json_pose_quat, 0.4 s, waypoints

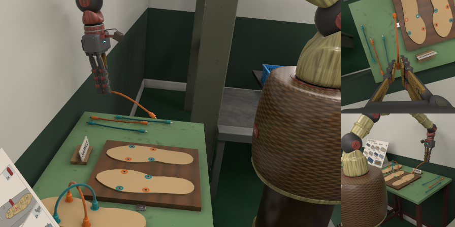R 707 -88 181, -19 6 -98, 29 96 0, 12. Camera 537 1000 589, -5 -91 -41, -100 1 9
{"arm": {"position": [0.707, -0.088, 0.181], "rotation": [0.100, -0.148, -0.984, -0.014], "gripper": 0.012}}

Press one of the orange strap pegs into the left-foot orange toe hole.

{"arm": {"position": [0.663, -0.014, 0.160], "rotation": [0.223, -0.335, -0.912, -0.082], "gripper": 0.000}}
